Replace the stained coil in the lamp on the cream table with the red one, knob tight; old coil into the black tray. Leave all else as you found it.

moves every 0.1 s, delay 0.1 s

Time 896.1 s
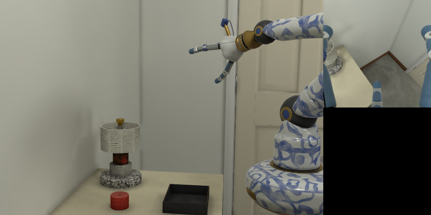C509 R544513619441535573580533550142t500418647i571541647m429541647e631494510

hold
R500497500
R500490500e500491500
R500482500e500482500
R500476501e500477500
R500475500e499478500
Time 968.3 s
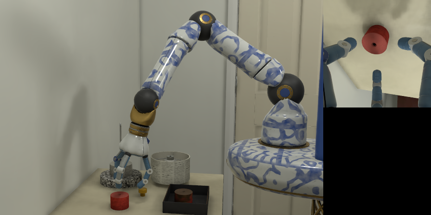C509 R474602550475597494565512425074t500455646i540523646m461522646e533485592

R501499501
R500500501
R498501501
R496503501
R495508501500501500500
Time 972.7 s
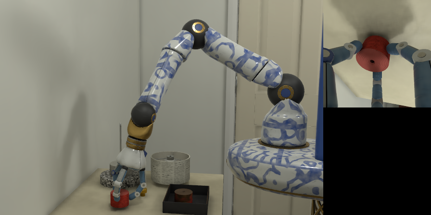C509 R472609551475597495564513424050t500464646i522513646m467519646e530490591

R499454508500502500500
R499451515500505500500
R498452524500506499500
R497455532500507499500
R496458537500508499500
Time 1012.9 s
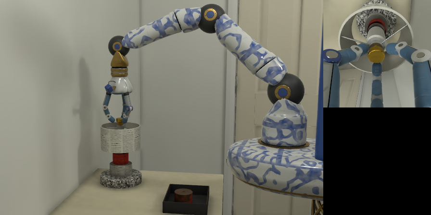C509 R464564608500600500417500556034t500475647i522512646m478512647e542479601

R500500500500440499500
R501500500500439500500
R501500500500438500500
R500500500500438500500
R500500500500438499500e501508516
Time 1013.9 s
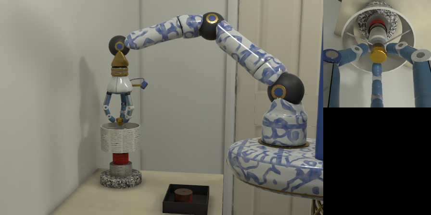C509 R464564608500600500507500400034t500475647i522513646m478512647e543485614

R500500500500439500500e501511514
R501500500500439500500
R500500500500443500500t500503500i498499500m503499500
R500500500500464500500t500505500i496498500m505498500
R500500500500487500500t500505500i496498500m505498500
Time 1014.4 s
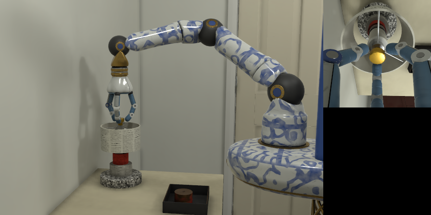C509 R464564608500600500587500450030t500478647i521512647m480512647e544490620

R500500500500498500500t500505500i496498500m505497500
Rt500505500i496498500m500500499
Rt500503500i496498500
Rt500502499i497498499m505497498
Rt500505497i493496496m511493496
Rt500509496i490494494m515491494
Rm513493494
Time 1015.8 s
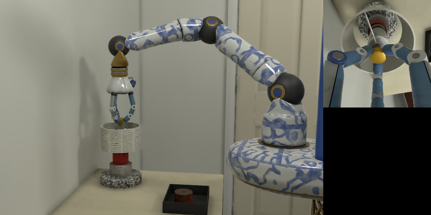C509 R464564608500600500538500407022t500483646i517509646m484511647e544486615

R500500500500562500500i484494492m515488492
R500500500500562500500m514488492
R499500500501562500500
R499500500500561500500
R499500500500560500500
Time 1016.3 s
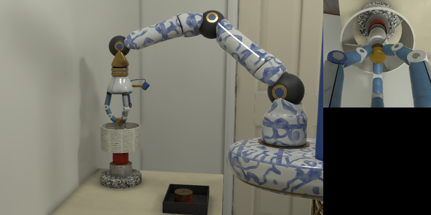C509 R465564608500600500433500426021t500483646i518508646m484511647e543482609

R499500500500561500500
R499500501501561500500t500512494i483495492e498496489
R499500501501562501500
R499500501500561501500
R499500501500562501500
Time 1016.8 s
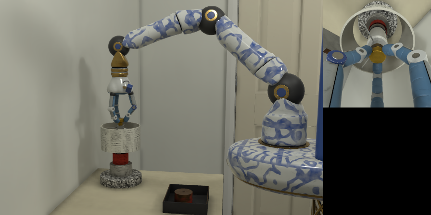C509 R464564608500600500404500528021t500482646i517508646m484510647e542479602

R499500501500562500500i483497492m513489492
R499500501501561500500
R500500502501561500500
R500500502501562501500
R500500502501562501500i485496493m515490492e498499490
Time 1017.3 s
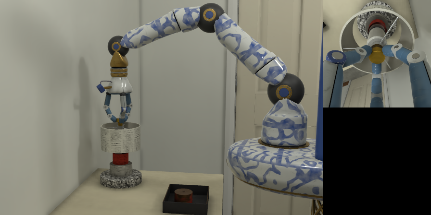C509 R464564608500600500484500599021t500482646i516509646m483509647e540478595

R501500501501561501500
R501500501500562500500
R501500501500562500500
R501500501501561500500
R501500500501561500500
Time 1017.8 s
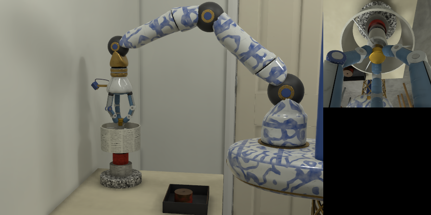C509 R464564608500600499582500557021t500482646i516509646m482509647e539478589

R501500500501557501500t500509496i489496495m512492494
R501500500501537500500t500503499i496499499m504497499
Rt500499500i501500500m499500500
R500500500500502500500t500499500i501501500
Rt500499500i501501500m498501500
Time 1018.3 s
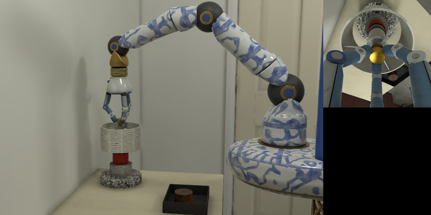C509 R464564608501600500600499495024t500480647i517509646m481510647e538478585

Rt500498500i501502500m498501500
Rt500495500i504503500m496502500
Rm497502500
Rm499502499
hold
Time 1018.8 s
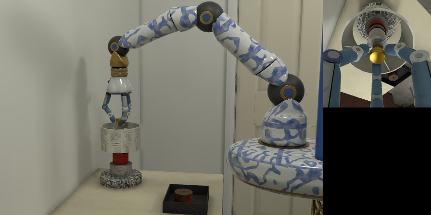C509 R464564608500600500600500495034t500475647i521512646m477512647e538478585

R500500500500496500500
R500500500500475500500
R501500500500453499500
R501500501500441499500e504499515
R500499501499438500500
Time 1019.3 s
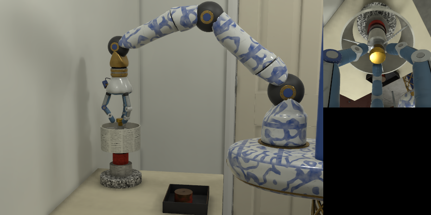C509 R464564608501600500592499540034t500475647i522513646m478513646e539478589

R500499501499439500500
R500500500500439499500
R500500500500439499500
R500500500499438500500
R500500500499438500500
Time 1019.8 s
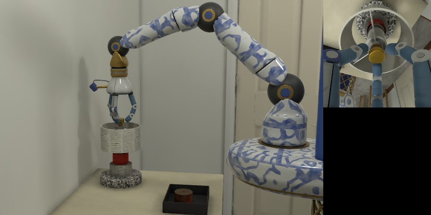C509 R464564608500600501504499600034t500475647i522513646m478513646e540478595

R500499500500438500500
R500500500500439499500e503503515
R501500501500439499500
R500500501500438500500
R500499500499439500500
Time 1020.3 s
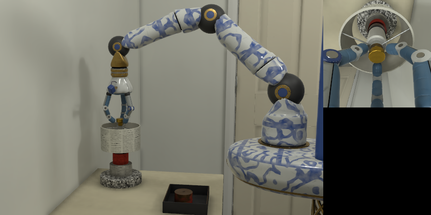C509 R464564608500600501412500547035t500475647i522513646m478513646e542479602

R500499500499439499500
R500500501500439499500
R500500500500439500500e502507515
R500500499500439500500
R500500500500440500500
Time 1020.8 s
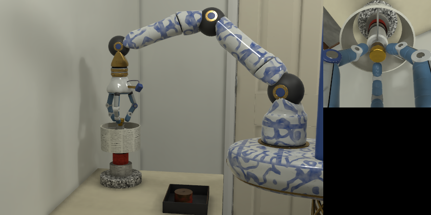C509 R464564608500600500420500441035t500475647i522513646m478513646e543482609

R500500500500439500500
R500500500500438499500
R500500500500438499500
R500500500500438500500e501510515
R501500501500439500500
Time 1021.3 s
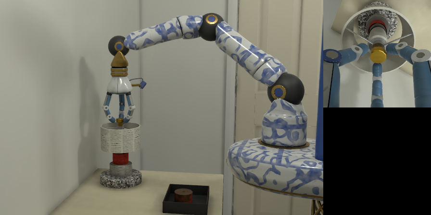C509 R464564608500600500518500402035t500475647i522513646m478513646e543487616

R501500501500439500500
R500500500500444500500t500503500i498499500m502499500
R500500500500464500500t500506500i496498500m504498500
R500500500500486500500
Rt500506500i496498500m504498500
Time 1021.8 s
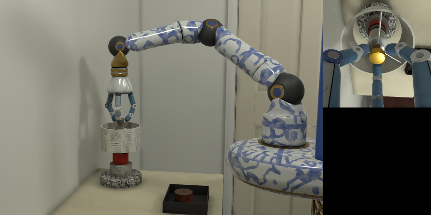C509 R464564608500600500587500451029t500479647i519511646m480512646e544490620

Rt500506500i496498500m499500500
Rt500501500i496498500
Rt500503499i498498499m504498499
Rt500508496i493495496m510494496
Rt500510495i490494494m512493495
Rt500510495
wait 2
R500499500500524500500t500509496
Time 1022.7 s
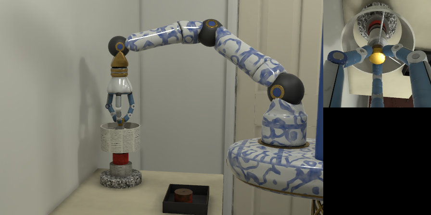C509 R464564608500600500587500452022t500483647i516509646m482511646e544490620

R500499500500549500500e500494493
R500499500500560500500i490494495m510492495
R500499500500561500500t500511495i488493494m511491494
R500499499500562500500t500512495i486492493m513490494
R500499500501561500500t500512494i485492492m513490493
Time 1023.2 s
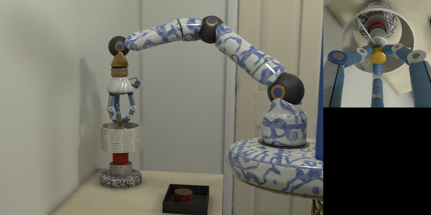C509 R464564608500600499517499401022t500483647i517509646m483511646e543486615

R499499500501562500500i484493492
R499499500500562501500
R499499500500562501500e499494489
R499500500500561500500
R499500500500561500500
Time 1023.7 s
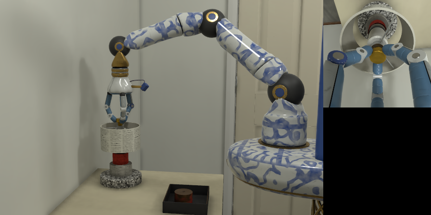C509 R465564608500600500418500442022t500483647i517508646m483511646e543482608

R499499501501562500500
R499499501501561500500
R499500501501562501500
R499500501500562501500i484494492m511490493
R499500502500562501500e498497490
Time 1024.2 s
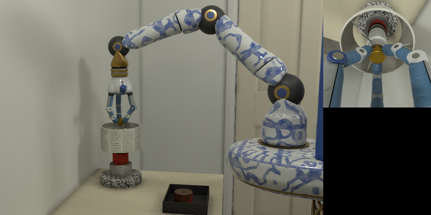C509 R465564607500600500413500548022t500482647i517508646m483510646e541479600

R499500502501562500500
R500500502501562500500t501513494i486495493
R500500502501561501500
R501500502501561501500
R501500502501561500500
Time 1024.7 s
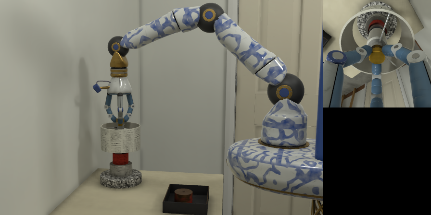C509 R464564608500600500505500600022t500482647i516508646m482509646e540478594

R501500501500562500500
R501500501501562500500e498500490
R501500501501561500500
R501500501501561500500
R501500500501557501500t501510496i490495495m510494495
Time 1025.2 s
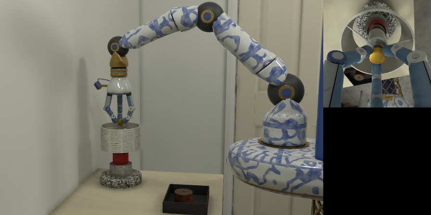C509 R464565608500600500592500538022t500482647i516509646m482509646e538478588

R501499500500536500500t500503499i497498499m504498499
R501499500500514500500t500499500i501500500m499500500
R501500500t500499500
Rt500498500i501501500m498500500
Rt500498500i501502500m498501500
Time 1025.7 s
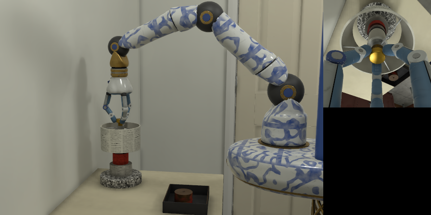C509 R464564608500600500600500495025t500480647i518509646m480510646e538478586

Rt500496500i503503500m496502500
Rm498501500
Rt500497499m500501500
hold
R500500500500496500500i501501500
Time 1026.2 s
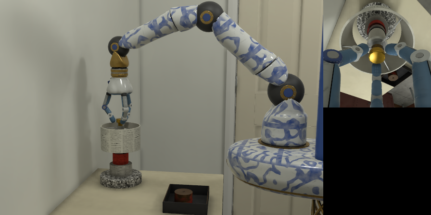C509 R464565608500600500600500495033t500475646i521512646m478512646e538478585

R500500500500477500500t500499500m500501500
R500500500500457499500
R500499500500446499500
R500499500499443500500
R500499500499443500500
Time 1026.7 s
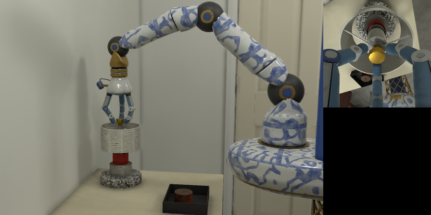C509 R464564608500600500577500564034t500475646i521513646m478513646e539478589

R500500501500444500500
R500500501500443499500e503501515
R500500500500444499500
R500499500499443500500
R500500500499444500500
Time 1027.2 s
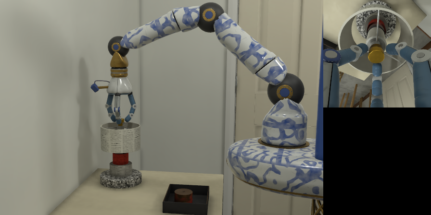C509 R464564608500600500485500599035t500474646i521513646m478513646e540478596

R501500500500444499500
R500500500500443499500
R500499500499443500500
R500499501499444500500
R500500501500444500500e502505514
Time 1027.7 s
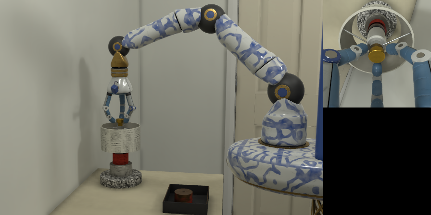C509 R464564608500600500408500538035t500474646i521513646m478513646e542479602

R500500500500443499500
R500500500500444499500
R500500500500444500500
R500500500500444500500
R500500500500444500500
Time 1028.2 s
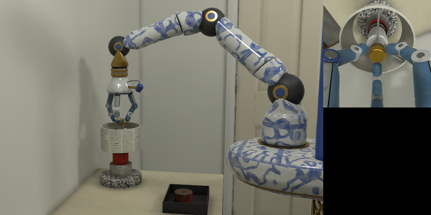C509 R464564608500600500420500440035t500474646i521513646m478513646e543482608

R500500500500444499500e501508515
R501500500500443499500
R500500501499444500500
R500500500500448500500t500502500i499499500m502499500
R500499500500467500500t500504500i497498500m504498500
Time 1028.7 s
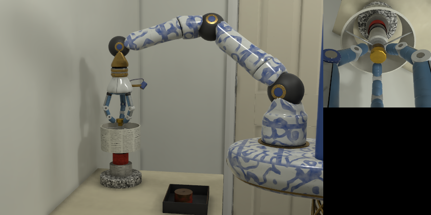C509 R464564608500600500509500400034t500475646i521513646m478513646e543486615

R500499500500488500500t500504500
R500500500500498500500t500504500i496498500m504498500
Rt500504500i496498500m504498500
Rt500504500i501500500m504497500
Rt500504500m499500500
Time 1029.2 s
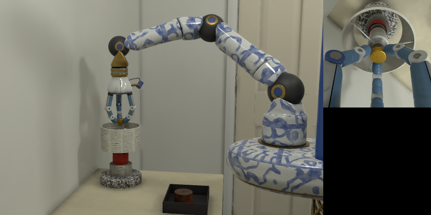C509 R464564608500600500520500402024t500481647i519511647m483510647e543486615

Rt500501500i497498499m503498499
Rt500504498i491495497m508495496
Rt500506497i489494496m511494495
Rt500507496i489494495m512493494
hold
Rt500507497i489494495
Rm512494494
Rt500508497i488494495
R501500500500504500500i488494494m513493493
R501500500500523500500t500508496i487494494
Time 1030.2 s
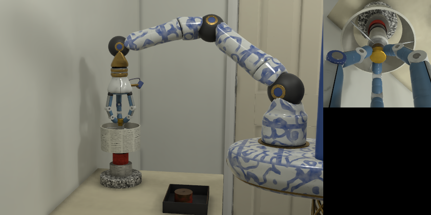C509 R464564608500600500517500402022t500483646i518510646m483509646e543486615

R500500500500545500500
R500500500500556500500t500510495i486493493m515492492
R500500500500558500500i485493493e499495490
R500500500500559500500
R500500500500558500500
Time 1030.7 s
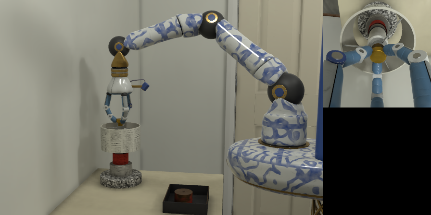C509 R464564608500600500430500428021t500483646i518509646m484509646e543483610

R499500500501559500500
R499500500501558500500
R499500500501558501500
R499501500500558501500
R499501500500558501500
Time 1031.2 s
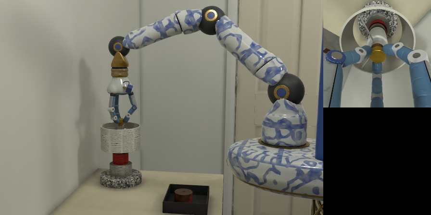C509 R465564608500600500404500526021t500482646i518508646m484509646e542480603

R499501500500558500500e498498490
R499501501501559500500
R499501501501558500500
R499501501501558501500i484495493m514492493
R499501501501558501500
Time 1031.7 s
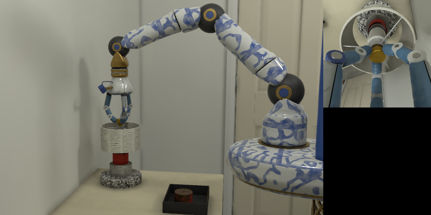C509 R465564608500600500476500597021t500482646i518508646m484508646e541478596

R499501501501559500500
R499502501500557500500
R500502501500549501500
R500501501501540500500e499500495
R500502501501532500500
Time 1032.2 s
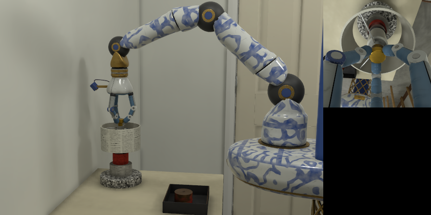C509 R464565608500600500564500577021t500482646i517509646m483508646e539478591

R500502502500524500500
R500501501500514500500
hold
hold
hold
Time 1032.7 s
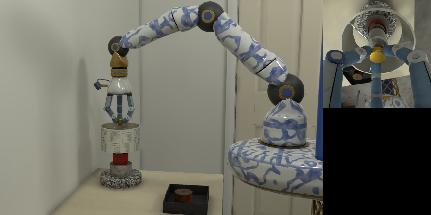C509 R464565608500600500580500560021t500482646i517509646m483508646e539478590

R500500501500502500500
R500499501500514500500
R500499501500525500500
R500500501501519500500
R501500501501508500500
hold
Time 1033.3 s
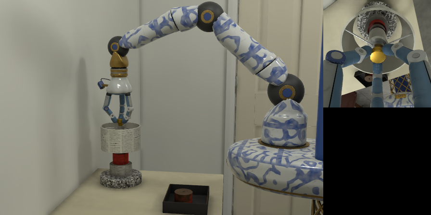C509 R464564608500600500592500538021t500482646i518508646m484510646e539478588

hold
Rt500508497i488497495m510492495
Rt500503499i496499499m504497499
Rt500499500i501500500m499500500
Rt500499500i501501500m499501500
R500500501t500499500i501501500m499501500
Rt500498500i502502500m498501500
Rt500496500i503503500m496503500
Rt500495500i503503500m496502499
